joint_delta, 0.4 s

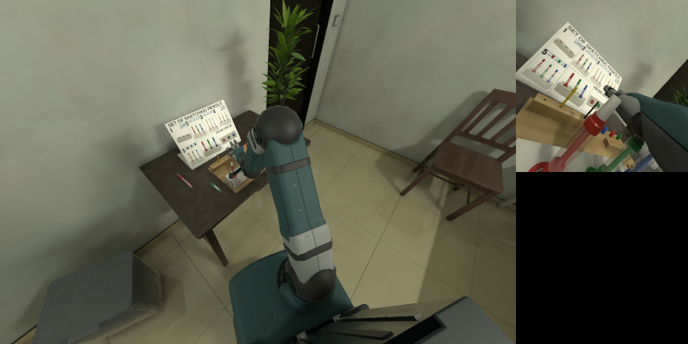R joints -2 36 120 -42 4, 665 41 80, 48 6 -88, 88 -2 48, 29, tips 55 104 74, 27 143 97, 4 153 102. Torso joints 529. Base. Camera 13 147 728, 62 -21 -75, -32 -95 0

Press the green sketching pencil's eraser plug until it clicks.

R500516496488501499t501500499i500500500m500500500
